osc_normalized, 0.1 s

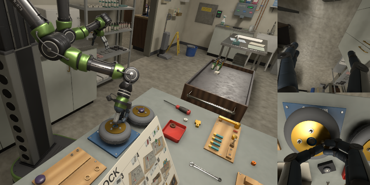R 605 -187 77, 1 1 -100, 18 98 1, 0, tips 0 -8 128, 12 10 131, -12 4 128. L 166 550 193, 4 13 -99, -98 17 -1, 126, tips 0 75 145, 12 -74 147, -12 -74 147. Base. Camera 781 -837 648, -14 85 -50, 97 23 12

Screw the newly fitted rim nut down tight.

[-0.004, -0.011, -0.001, 0.002, -0.004, -0.330, 1.00, 0.000, 0.000, 0.000, 0.000, 0.000, 0.000, 0.000, 0.000, 0.000, 0.000, 0.000, 0.000, 0.000, 0.000, 0.000, -1.00, 0.000, 0.000, 0.000, 0.000, 0.000, 0.000, 0.000, 0.000, 0.000, 0.000, 0.000, 0.000]
